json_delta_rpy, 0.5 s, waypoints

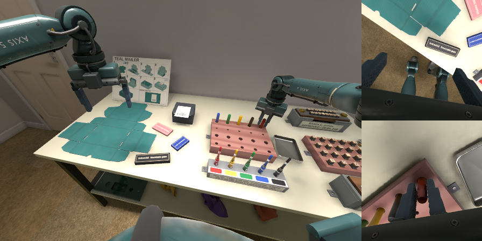R 535 -513 77, 0 -1 -100, -74 -67 0, 18. L 506 139 281, 0 0 -100, 0 -100 0, 110. Base. Camera 113 -16 514, 76 -14 -64, -19 -98 0

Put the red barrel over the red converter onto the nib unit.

{"right": {"position": {"x": 0.1, "y": 0.1, "z": 11.1}, "grip": 0.00}, "base": {"forward": -0.1, "left": -0.1, "turn_left": 0.0}}
